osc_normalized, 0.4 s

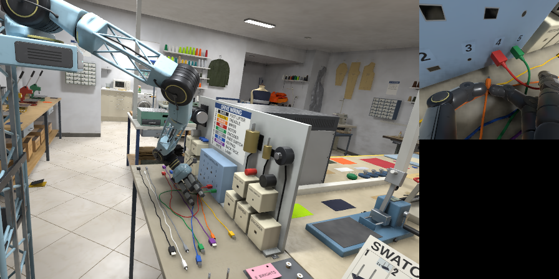R 701 14 17, 61 -48 -64, -50 -85 16, 4, tips 0 -17 160, 30 108 170, 0 10 159, -30 111 168. Base. Camera 230 -982 565, 43 87 -24, 90 -41 11

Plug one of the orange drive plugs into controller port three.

[0.000, -0.002, 0.015, 0.000, 0.000, 0.000, 1.00, 0.000, 0.006, -0.003, 0.000, -0.023, 0.008, 0.000, 0.000, 0.000, 0.000, 0.000, 0.000, 0.000, 0.000, 0.000]
